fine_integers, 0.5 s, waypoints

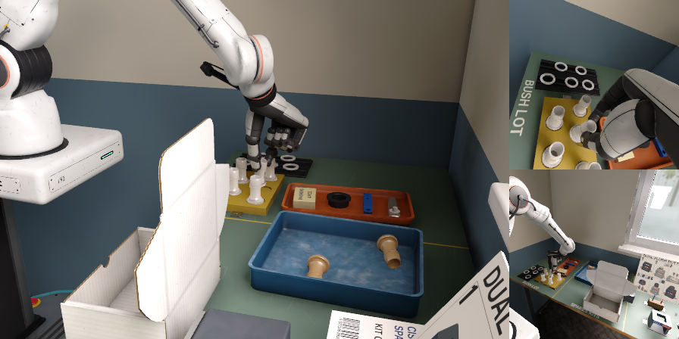R 543 192 88, -18 7 -98, 37 93 0, 7, tips 22 45 176, 22 84 178, 9 63 89, -14 61 79, -31 59 73. Base. Camera 866 -813 478, -30 88 -36, 95 33 0
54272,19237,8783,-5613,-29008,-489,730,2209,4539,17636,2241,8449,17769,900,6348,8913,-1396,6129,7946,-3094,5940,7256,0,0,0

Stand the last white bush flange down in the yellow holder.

54351,19357,8617,-8167,-30272,-80,0,2348,5715,17332,2433,7384,17440,888,6292,8978,-1414,6169,7909,-3038,5928,7302,-90,-43,-1
